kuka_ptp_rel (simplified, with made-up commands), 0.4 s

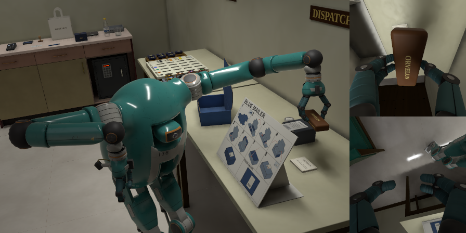R joints 143 116 -118 137 105 -87 -88, 305 -353 152, 0 1 -100, -69 73 1, 46, tips 0 -32 129, 12 31 131, -12 31 131. L joints 96 79 -56 69 98 -96 -115, 578 414 226, 16 -13 -98, 65 76 0, 50, tips 0 34 145, 12 -33 147, -12 -33 147. Torso joints 446. Base. Camera 1191 -871 879, -69 60 -41, 68 72 -9

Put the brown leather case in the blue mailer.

R: PTP_REL {A1 -0.12, A2 -0.10, A3 -0.14, A4 -0.27, A5 -0.05, A6 0.14, A7 -0.24}
R: GRIP(46.2)
L: PTP_REL {A1 0.11, A2 -0.28, A3 -0.08, A4 -0.26, A5 -0.13, A6 -0.05, A7 -0.01}
L: GRIP(35.3)
SET_base({forward -51.5, left -35.6, turn_left 6.78})
